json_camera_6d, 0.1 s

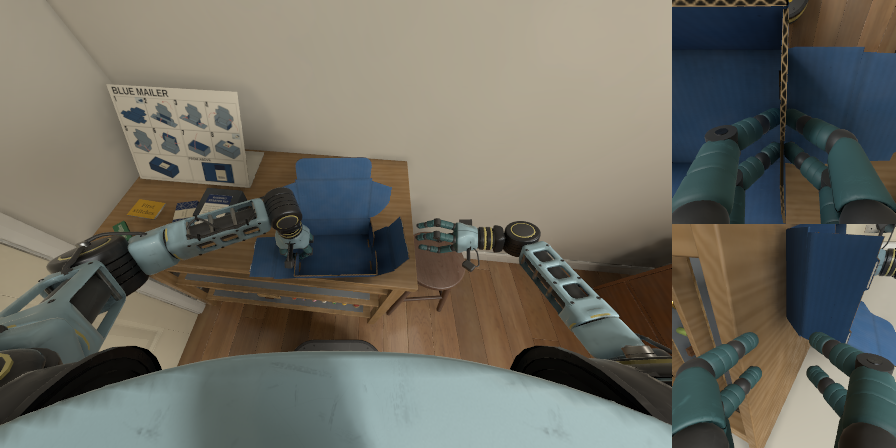R 250 36 645, -88 0 47, -41 -48 -78, 45, tips 19 -31 131, 19 31 131, -19 30 131, -19 -30 131. L -109 76 652, 0 48 88, -100 1 -1, 0, tips 18 6 131, 19 -8 131, -19 -8 130, -19 6 131. Base. Head 0 58. Camera 1425, 0 -53 -85
{"right": {"position": [0.250, 0.036, 0.645], "rotation": [-0.226, 0.877, -0.425, -0.408, -0.481, -0.776], "gripper": 0.045, "thumb": [0.019, -0.031, 0.131], "index": [0.019, 0.031, 0.131], "middle": [-0.019, 0.030, 0.131], "ring": [-0.019, -0.030, 0.131]}, "left": {"position": [-0.109, 0.076, 0.652], "rotation": [0.013, 0.876, -0.482, -1.000, 0.011, -0.008], "gripper": 0.000, "thumb": [0.018, 0.006, 0.131], "index": [0.019, -0.008, 0.131], "middle": [-0.019, -0.008, 0.130], "ring": [-0.019, 0.006, 0.131]}, "base": [0.000, 0.000, 0.000], "head": [0.000, 1.012]}

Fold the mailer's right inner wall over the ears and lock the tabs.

{"right": {"position": [0.250, 0.036, 0.645], "rotation": [-0.226, 0.876, -0.425, -0.408, -0.482, -0.776], "gripper": 0.045, "thumb": [0.019, -0.031, 0.131], "index": [0.019, 0.030, 0.132], "middle": [-0.019, 0.030, 0.131], "ring": [-0.019, -0.031, 0.131]}, "left": {"position": [-0.111, 0.083, 0.664], "rotation": [0.013, 0.874, -0.485, -1.000, 0.011, -0.008], "gripper": 0.000, "thumb": [0.019, -0.002, 0.128], "index": [0.019, 0.005, 0.125], "middle": [-0.019, 0.002, 0.126], "ring": [-0.019, -0.005, 0.126]}, "base": [0.000, 0.000, 0.000], "head": [0.000, 1.012]}
